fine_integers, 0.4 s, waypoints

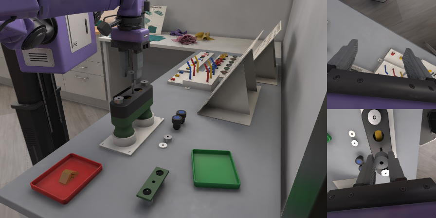R 394 -277 1054, 0 0 -100, -95 32 0, 28. L 345 98 1114, 0 0 -100, 0 100 0, 94. Base. Camera 546 -909 1269, -8 89 -46, 99 10 2
39382,-27731,105361,18352,-25462,14,2803,34460,9840,111365,-1,-31414,3,9400,0,0,0

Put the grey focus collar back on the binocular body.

39412,-27770,104662,18351,-25466,12,2208,34465,9826,111364,0,-31414,3,9400,0,7,1
